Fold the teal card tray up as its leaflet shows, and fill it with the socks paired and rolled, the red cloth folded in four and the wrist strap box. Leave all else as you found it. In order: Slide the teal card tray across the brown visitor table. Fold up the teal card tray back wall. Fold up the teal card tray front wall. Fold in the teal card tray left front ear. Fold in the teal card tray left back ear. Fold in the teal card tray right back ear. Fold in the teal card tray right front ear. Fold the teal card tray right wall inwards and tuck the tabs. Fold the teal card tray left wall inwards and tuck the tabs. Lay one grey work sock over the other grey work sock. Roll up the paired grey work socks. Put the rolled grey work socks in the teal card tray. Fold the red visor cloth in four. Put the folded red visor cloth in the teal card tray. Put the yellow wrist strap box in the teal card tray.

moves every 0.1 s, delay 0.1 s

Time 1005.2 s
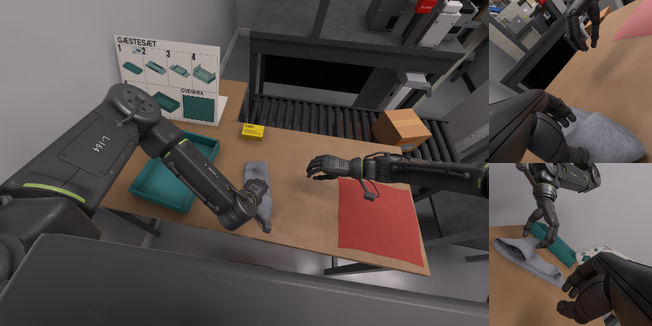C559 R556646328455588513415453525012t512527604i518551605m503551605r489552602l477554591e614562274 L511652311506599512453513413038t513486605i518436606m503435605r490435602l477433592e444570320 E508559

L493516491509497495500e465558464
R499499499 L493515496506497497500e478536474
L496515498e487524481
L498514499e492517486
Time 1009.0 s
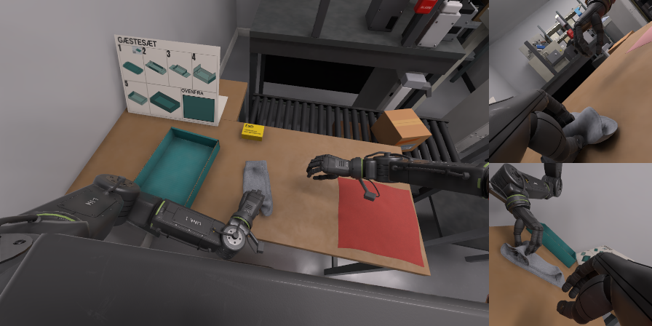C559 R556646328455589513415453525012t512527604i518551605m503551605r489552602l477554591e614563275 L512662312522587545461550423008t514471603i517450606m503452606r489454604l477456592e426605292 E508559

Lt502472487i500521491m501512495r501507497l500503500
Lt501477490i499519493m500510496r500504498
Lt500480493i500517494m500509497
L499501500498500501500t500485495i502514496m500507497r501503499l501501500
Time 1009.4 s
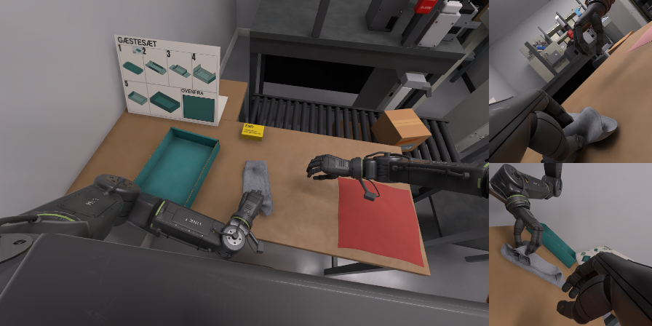C559 R556646328455589513415453525012t512527604i518551605m503551605r489552602l477554591e614563275 L512662312522586545461550423008t515472604i513451606m503453606r489456602l476459592e426605292 E508559

L499500500495500502500t499488497i503511497m500507498r501502499l501502500e498500499
L500497501492500504500t498489497i500510497m500506498
L500495501487499506500t498491498i500509497r500502499
L500493501484500508500t497491498i500508498m500505498r500501499
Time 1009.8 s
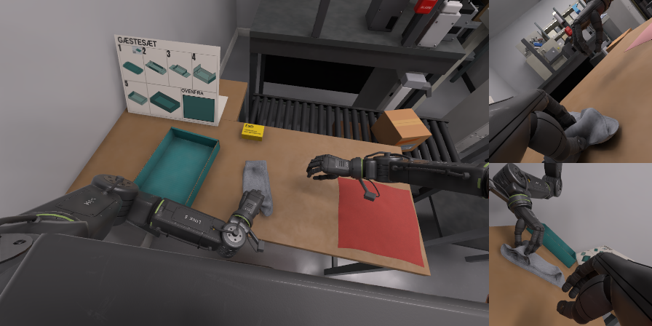C559 R556646328455589513415453525012t512527604i518551605m503551605r489552602l477554591e614563275 L512661312520589541460546421010t516475605i518452607m503454606r490456602l477460592e425605292 E508559

L500491501482500509500t497492498i500507498
L499490501482500509500t497492498i500506498
L498489500481500509500
L497490499481500509500m501503499r500499500
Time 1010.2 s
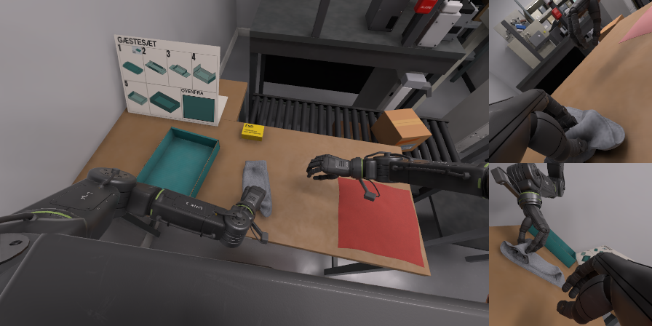C559 R556646328455589513415453525012t512527604i518551605m503551605r489552602l477554591e614562274 L512659312513596527457530414011t515478606i518454606m503454606r489456602l477460592e425602295 E508559

L496490499481501509500t498492499i499504499
L495490498481501509500
L493490498481500509500e503483517
L493490497481500509500
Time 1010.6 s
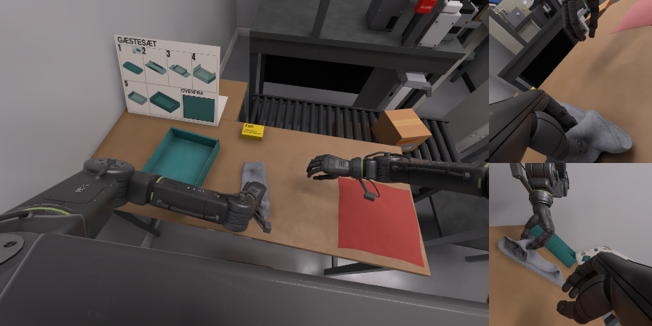C559 R556646328455589513415453525012t512527604i518551605m503551605r489552602l477554591e614562274 L510656311502600505455505411011t514478606i517454606m503455606r489455602l477460592e425598299 E508559

L492492497481499509500m500504499
L492493497481499509500e505484515
L492494497481499509500e507480518
L491495497481498509500t498491498i500504499e509476520
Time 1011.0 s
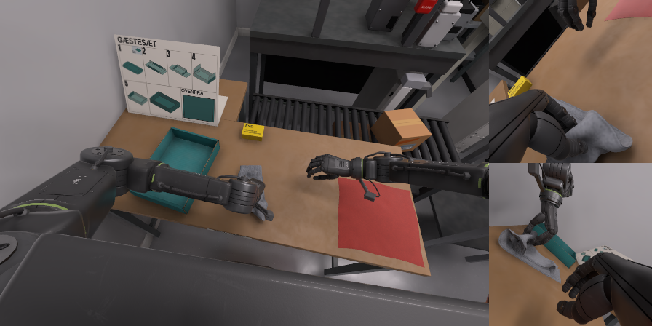C559 R556646328455589513415453525012t512527604i518551605m503551605r489552602l477554591e614562274 L508654310494599488456486411011t514478606i517454606m503455607r489455602l477460592e426594303 E508559

L491495497481498509500e509474521
L490496497481497509500e510474520
L490497497481496509500e510474519
L491497497483496508500e510476516
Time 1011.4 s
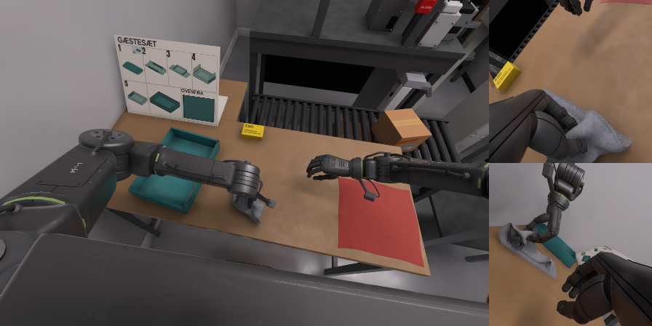C559 R556646328455589513415453525012t512527604i518551605m503551605r489552602l477554591e614562274 L505653308485593466461463416010t514478606i518455606m503455607r489455602l477460592e428587309 E508559

L493497497486497507500e509480513
L495497498490498505500e507486509
Le504492505
hold
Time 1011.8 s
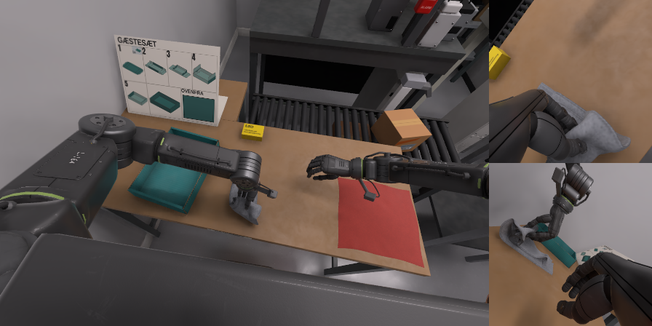C559 R556646328455589513415453525012t512527604i518551605m503551605r489552602l477554591e614563274 L503652307480586453467448421010t513478606i518455606m503455607r489455602l477460592e431581313 E508559

hold
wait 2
L499500499498499500500e502497502
L498501499495497501500e503494504
L497501500491495502500e506490506
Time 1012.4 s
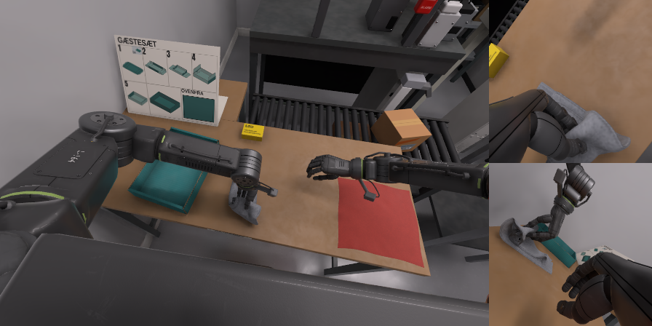C559 R556646328455589513415453525012t512527604i518551605m503551605r489552602l477554591e614563274 L503652307479585451468447422010t513478606i518455606m503455607r489455602l477460592e431580314 E508559

L496501500488494504500e508487508
L496501501486493504500e510484509
L496501501485492504500e511486508
L496501502485491504500e511487507
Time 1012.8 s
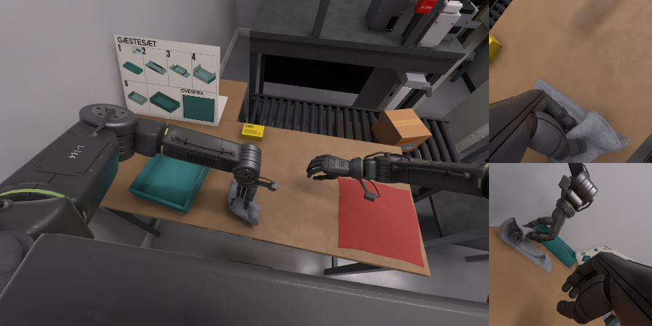C559 R556646328455589513415453525012t512527604i518551605m503551605r489552602l477554591e614562274 L502652307480578441474438426010t513478606i518455606m503455607r489455602l477460592e433576316 E508559

L496502501485491504500e509493504
L496502502485491504500
L495503502485491504500
L495503502486490504500e505503500
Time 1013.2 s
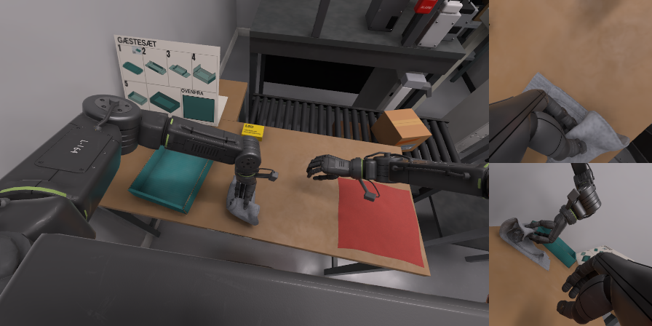C559 R556646328455589513415453525012t512527604i518551605m503551605r489552602l477554591e614563274 L501653307483567428483426435010t513477606i518455606m503455607r489455602l477460592e435573317 E508559

L494504503486490503500e505501501
L494505504487489502500e504502500
L494507506487488502500e502506498
L494507507488488501500
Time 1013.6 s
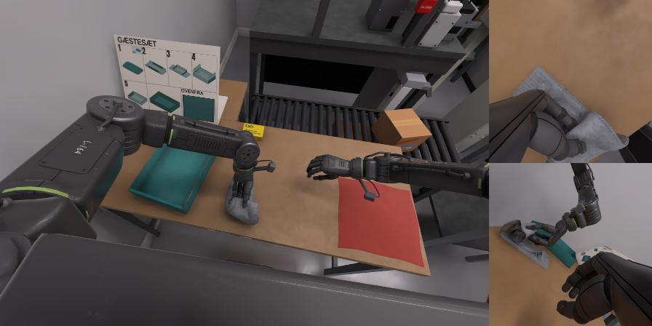C559 R556646328455589513415453525012t512527604i518551605m503551605r489552602l477554591e614562274 L500654308489555417492416446010t513477606i518455606m503455607r489455602l477460592e437574317 E508559

L494507507489488501500
L495506507491490500500
L495506507493491500500
L496506507495492500500
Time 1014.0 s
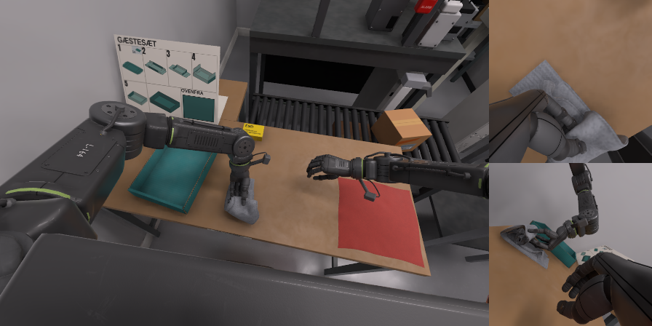C559 R556646328455589513415454525012t512527604i518551605m503551605r489552602l477554591e614562274 L499655310499544410499410456010t513477606i518455606m503455607r489455602l477460592e436577316 E508559

L497505507496493500500
L497505506496494500500
L498504504497495500500
L498502502
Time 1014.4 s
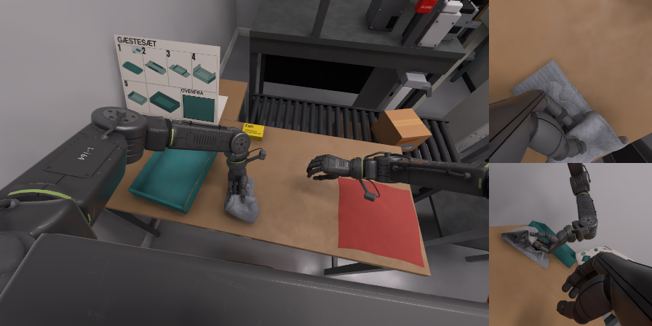C559 R556646328455589513415453525012t512527604i518551605m503551605r489552602l477554591e614562274 L498657312506539408502408461010t513477606i518455606m503455607r489455602l477460592e436579315 E508559

hold
hold
hold
hold
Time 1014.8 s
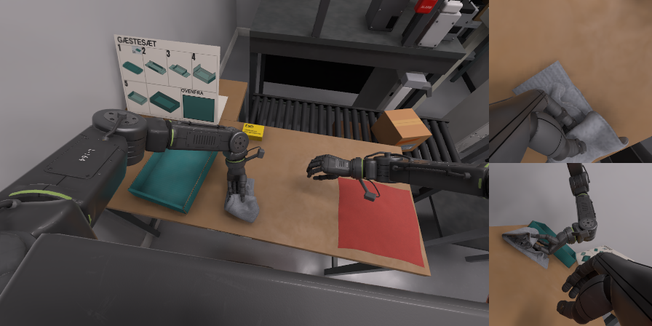C559 R556646328455589513415453525012t512527604i518551605m503551605r489552602l477554591e614562274 L498658313509538408504407463010t513477606i518455606m503455607r489455602l477460592e436580315 E508559

hold
L498499499
L497499498499499500500
L496499496
L495499495498498500500
L494499494498498499500
L493498494497498499500
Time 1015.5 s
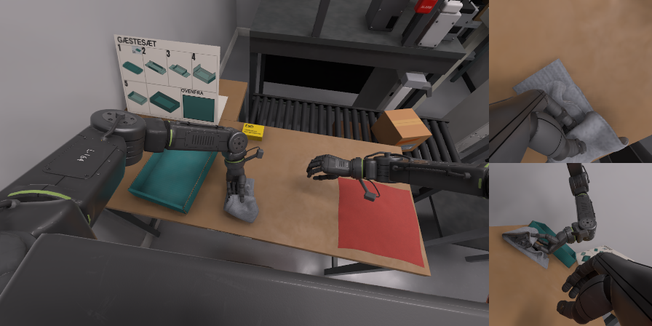C559 R556646328455589513415453525012t512527604i518551605m503551605r489552602l477554591e614562274 L497658312509537408504407463010t512477606i518455606m503455607r489455602l477460592e435580315 E508559

L494499495
L495499495498499500500
L497499497499499500500
hold
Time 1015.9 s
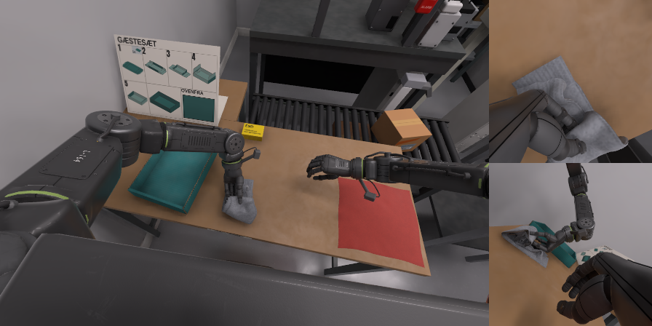C559 R556646328455589513415453525012t512527604i518551605m503551605r489552602l477554591e614562274 L496657311511535407504406466010t512477606i518455606m503455607r489455602l477460592e433580314 E508559

hold
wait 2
L499499499502500500500i500504499
L499498500504501500500t500493499i500502500m500501499r500498500l499497500
L499498500506501501500t500497499i500495500m500495499r500493500l498490501
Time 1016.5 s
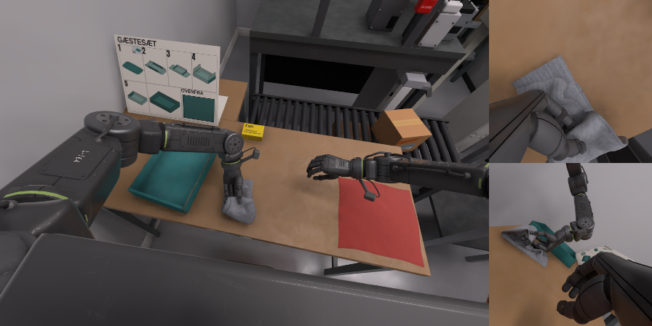C559 R556646328455589513415453525012t512527604i518551605m503551605r489552602l477554591e614562274 L495657311512534407504406466010t512477606i518455606m503455607r489455602l477460592e433580314 E508559

L499497501506502501500t500501498i500489499m500488499r500492500l499485500
L500497501507502501500i500486500m500488499r500491500l500485500
L500497501507502501500t500502499i500485499m500490499r500493500
L500497501507502501500i500493498m500496499r500495500l501493499
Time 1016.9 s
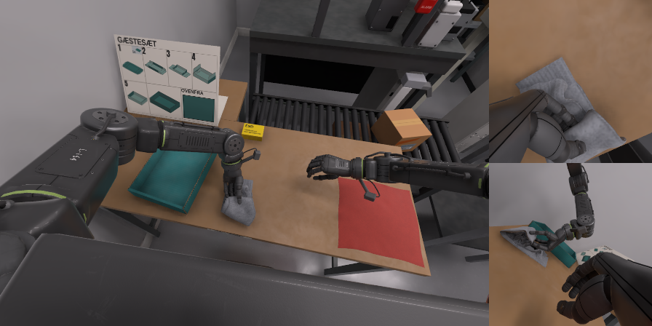C559 R556646328455589513415453525012t512527604i518551605m503551605r489552602l477554591e614562274 L495657311510539409505408461016t512478605i518450607m503448606r489448602l476450592e432578315 E508559

L500498500506501500500i500499499m500499500
L500498500504501500500i500503499m500501500
Ll500499500
Li500501500
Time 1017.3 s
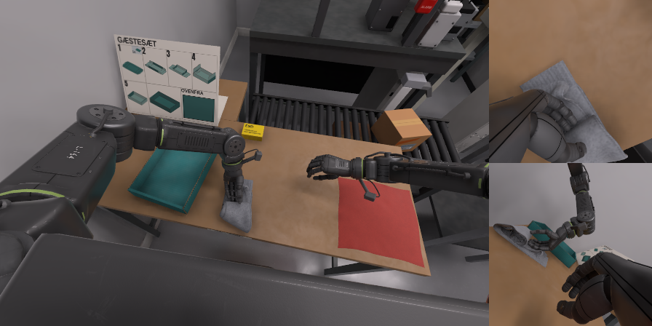C559 R556646328455589513415453525012t512527604i518551605m503551605r489552602l477554591e614562274 L496656312509546412504411454026t512480604i518441605m503442605r489442602l477441591e431577315 E508559

hold
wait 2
L499500499501500500500
L499499501502500500500
L499499503504501500500
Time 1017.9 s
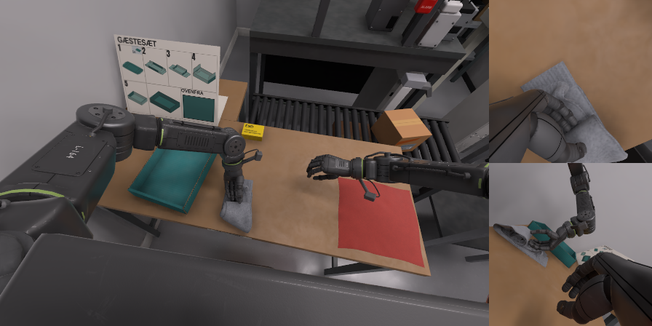C559 R556646328455589513415453525012t512527604i518551605m503551605r489552602l477554591e614562274 L496656312508547412504412454025t513480604i518442605m503442605r489442602l477440592e431577315 E508559

L499498507506502500500
L500497510509503500500e503492504
L500497511510503501500e504489505
L501497512511504501500
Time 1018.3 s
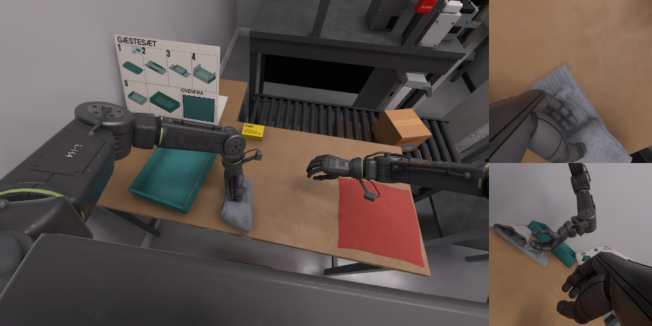C559 R556646328455589513415453525012t512527604i518551605m503551605r489552602l477554591e614562274 L495656314507551414504414449025t512480604i518442605m503442605r489442602l477440592e431575316 E508559

L500496512512504501500
L500494511514506500500
L500492509515507500500
L500490506517508499500
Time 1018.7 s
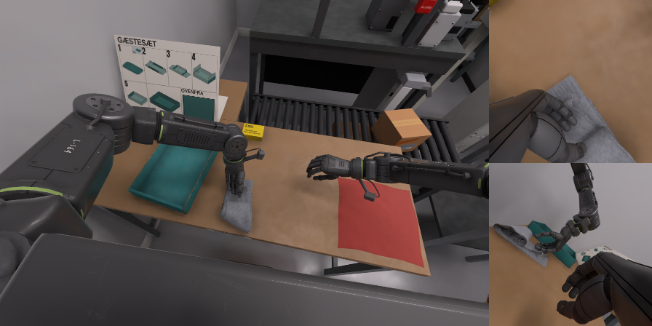C559 R556646328455589513415453525012t512527604i518551605m503551605r489552602l477554591e614562274 L496656318503561421502421439025t512480604i518442605m503442605r489442602l477440592e432572317 E508559

L501488503517509499500
L501487502518509499500
L500486500517509499500
L500487499517509498500
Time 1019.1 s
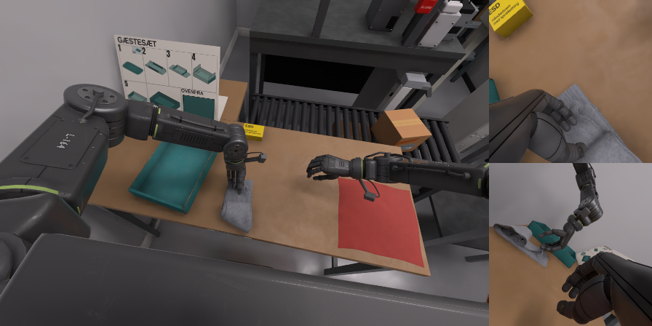C559 R556646328455589513415453525012t512527604i518551605m503551605r489552602l477554591e614563274 L496653320497574433495433426025t512480604i518442605m503442605r489442602l477440592e430568318 E508559

L500487497517510497500
L500488494517511497500e494489501
L499489492517511496500e495489501
L499490491516511496500e493492500
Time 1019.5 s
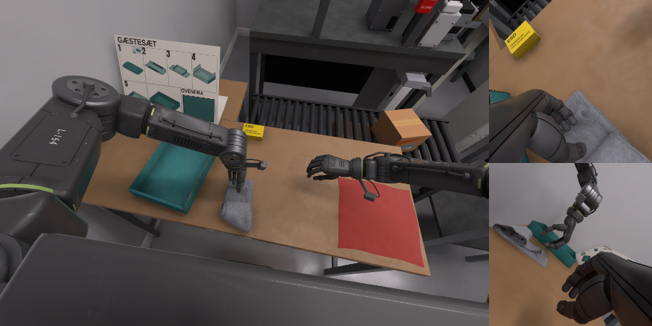C559 R556646328455589513415453525012t512527604i518551605m503551605r489552602l477554591e614563274 L496650320492585448486448416025t512480604i518442605m503442605r489442602l477440592e428564319 E508559

L499491489516511495500
L499491489515511495500
L499491488516511495500
L499492488515511495500
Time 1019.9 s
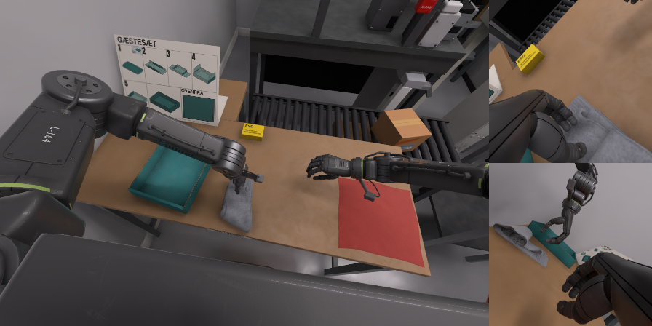C559 R556646328455589513415453525012t512527604i518551605m503551605r489552602l477554591e614562274 L496647318491593464474463411025t512480604i518442605m503442605r489442602l477440592e426562318 E508559

L499492488516511495500
L499492488515511495500
L499493490513509495500
L499494492510507496500
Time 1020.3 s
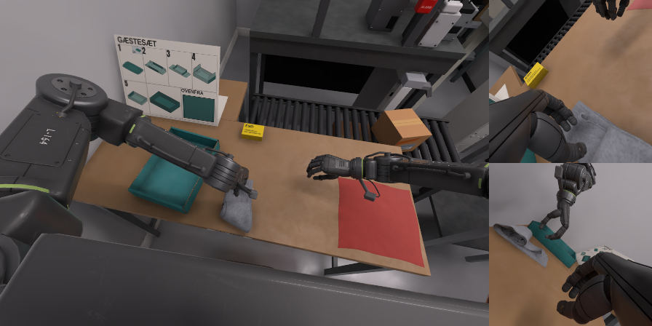C559 R556646328455589513415453525012t512527604i518551605m503551605r489552602l477554591e614562274 L496645315493598481462480410025t512480604i518442605m503442605r489442602l477440592e423563317 E508559

L499496494
L499498496504503499500
hold
hold
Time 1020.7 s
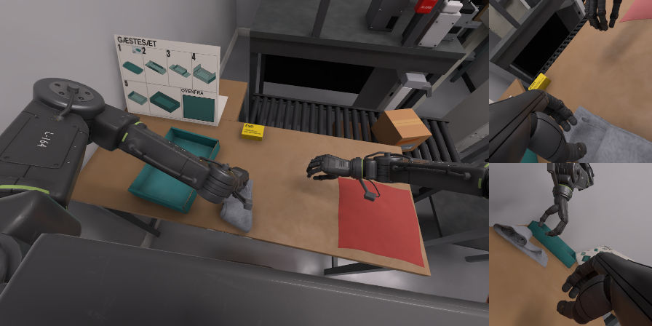C559 R556646328455589513415453525012t512527604i518551605m503551605r489552602l477554591e614562274 L496643314495599490456489411025t512480604i518442605m503442605r489442602l477440592e421564316 E508559

L500499499500500500500
Le502496502
hold
hold
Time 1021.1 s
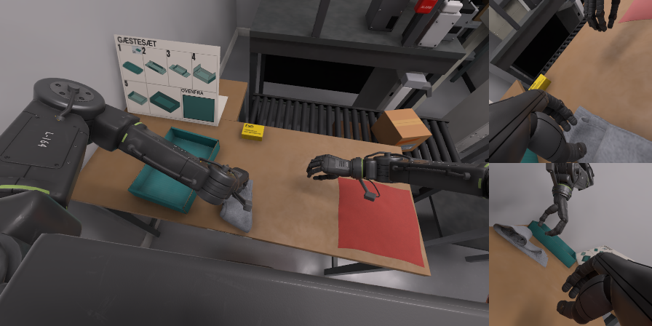C559 R556646328455589513415454525012t512527604i518551605m503551605r489552602l477554591e614562274 L496643314495599491455489411025t512480604i518442605m503442605r489442602l477440592e421564316 E508559

hold
L499500500
L498500500 B500499500
L496500501 B499498500
L494500502 B498496500
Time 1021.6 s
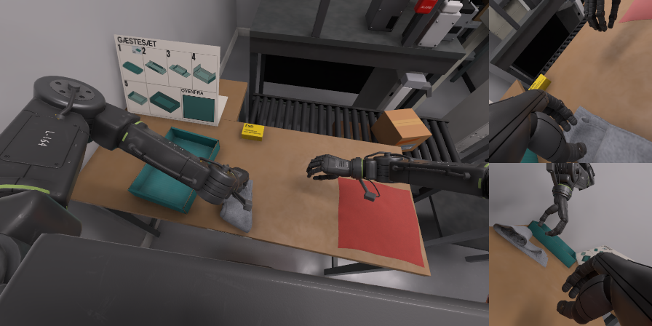C559 R556646328455589513415454525012t512527604i518551605m503551605r489552602l477554591e614562274 L496643314495599491455489411025t512480604i518442605m503442605r489442602l477440592e422563317 E508559

L493499503 B497494500
L491499504 B497492500
L489499505 B496490500
L487500506 B496489500
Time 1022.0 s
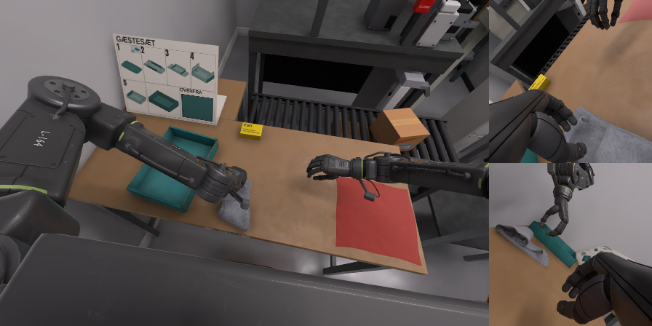C559 R556646328455589513415454525012t512527604i518551605m503551605r489552602l477554591e615562274 L494643315495599491455489411025t512480604i518442605m503442605r489442602l477440592e420563316 E508559

L485500507 B495488500
L483500508 B495487500
L482499509 B494485500
L481499510e483489494 B494485500
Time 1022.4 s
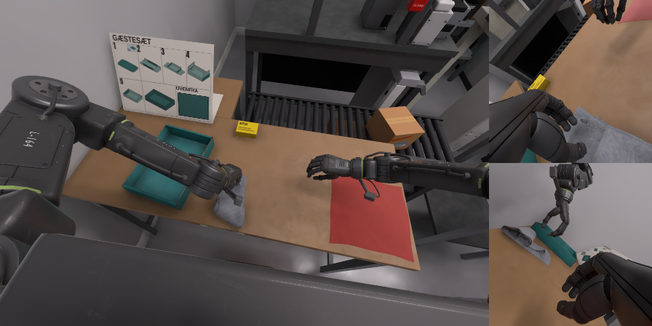C559 R556646328455589513415454525012t512527604i518551605m503551605r489552602l477554591e614562274 L490643317495599490455489411025t512480604i518442605m503442605r489442602l477440592e416562314 E508559

L480499510 B494484500
L479500511 B494484500
L479500511 B494484500
L479500511 B494484499
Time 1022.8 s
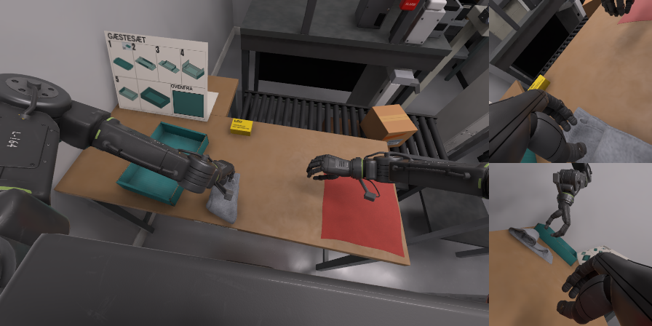C559 R556646328455589513415453525012t512527604i518551605m503551605r489552602l477554591e614562274 L484643321495599491455489411025t512480604i518442605m503442605r489442602l477440592e410559312 E508559

L479499510 B494484500
L480499510 B494485500
L481499509 B494486500
L482500509 B494487500
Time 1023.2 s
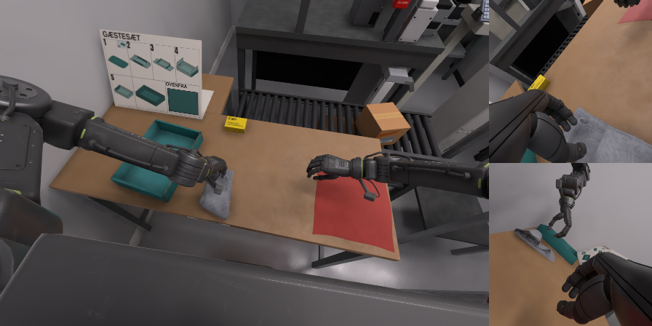C559 R556646328455589513415453525012t512527604i518551605m503551605r489552602l477554591e615562274 L479643324495599490455489411025t512480604i518442605m503442605r489442602l477440592e406557309 E508559

L483500508 B495488500
L485500508e492493495 B496489500
L486499507 B496490500
L488499506 B497492500
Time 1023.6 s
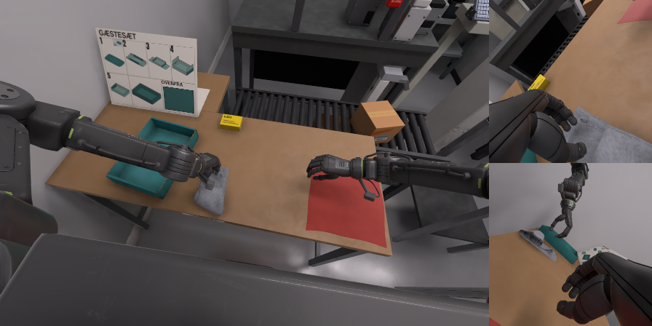C559 R556646328455589513415453525012t512527604i518551605m503551605r489552602l477554591e614563274 L473643327495599490455489411025t512480604i518442605m503442605r489442602l477440592e401555307 E508559

L490499504 B498494500
L492500503 B498496500
hold
hold
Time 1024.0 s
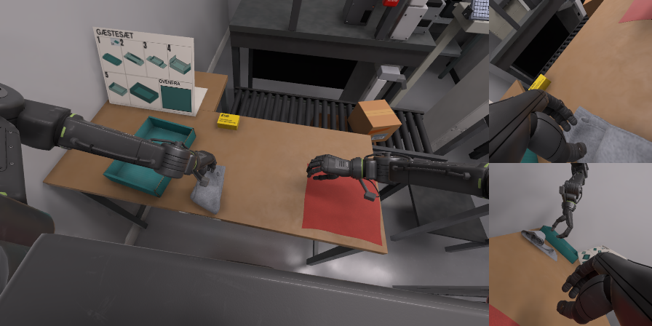C559 R556646328455589513415453525012t512527604i518551605m503551605r489552602l477554591e614562274 L470643329495599490455489411025t512480604i518442605m503442605r489442602l477440592e399554305 E508559

hold
hold
hold
L500499499
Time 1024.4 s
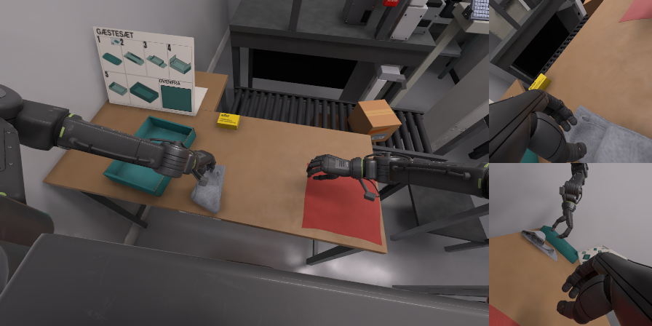C559 R556646328455589513415454525012t512527604i518551605m503551605r489552602l477554591e615562274 L469644329495599490455489411025t512480604i518442605m503442605r489442602l477440592e399554305 E508559

hold
hold
L499502496501498500500t500504500i500496500m500496500r500496500l500496500
L499505492503496499500e496515494
L499508486505492498500r500496500e494524490
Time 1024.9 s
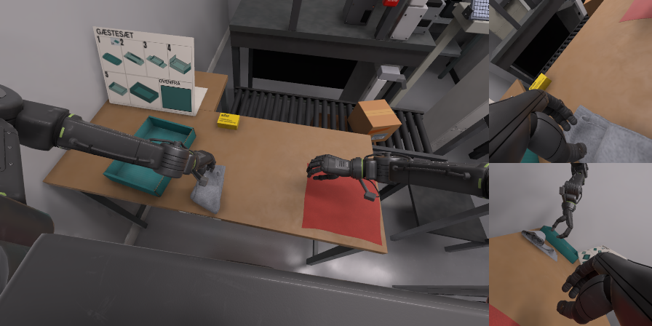C559 R556646328455589513415454525012t512527604i518551605m503551605r489552602l477554591e614562274 L469644329495599491456490411028t512481604i518440605m503440605r489440602l477438592e399554305 E508559

L498511482507489497500e493529488
L498513479508487497500l500499500e496530489
L497514478509486497500
L498514478509486497500
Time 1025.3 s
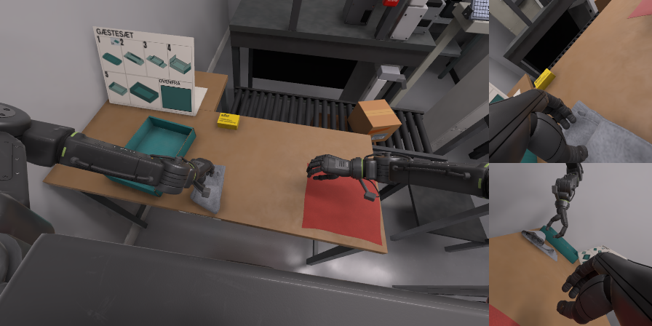C559 R556646328455589513415454525012t512527604i518551605m503551605r489552602l477554591e615562274 L469647324498600497466497406033t512483604i518438605m503438605r489437602l477436592e397561302 E508559

L498515479509486497500
L499515481508487497500
L500515484506489498500
L500514489505492498500e505524493
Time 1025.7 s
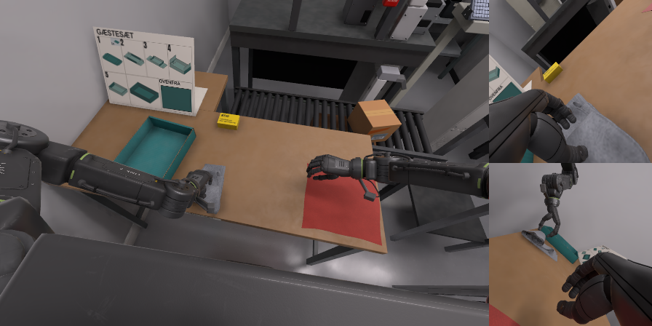C559 R556646328455589513415454525012t512527604i518551605m503551605r489552602l477554591e614563274 L468652318501600506480506402033t512483604i518438605m503438605r489437602l477436592e398570299 E508559

L500514493504494499500e504521493
L500513496503496499500e503518493
L500513498503496500500
L500513498503497500500
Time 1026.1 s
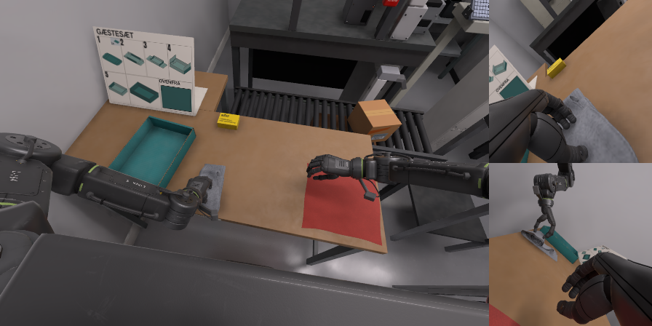C559 R556646328455589513415454525012t512527604i518551605m503551605r489552602l477554591e614562274 L469656317501599510486510401033t512483604i518438605m503438605r489437602l477436592e399577297 E508559

L500512499503497500500
L500510499502497500500
L500508499
hold
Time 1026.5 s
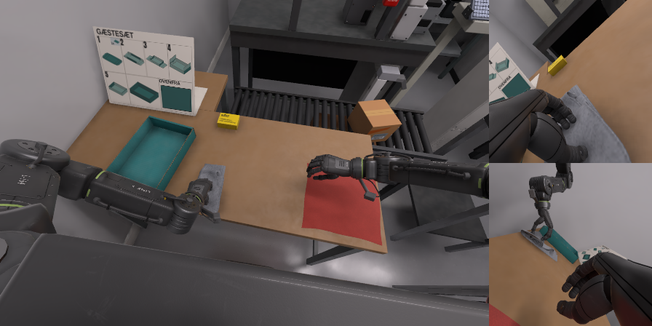C559 R556646328455589513415454525012t512527604i518551605m503551605r489552602l477554591e614562274 L469659317501599513490513401032t512483604i518438605m503438605r489437602l477436592e400580297 E508559

L500503499
Lm500499500
hold
Lt501501500
hold
L500501499501500499500t501498500i500502500m500502500r500503500l500503500
L500502500505500499500t501496500i500504500m500504500r500505500l500506500
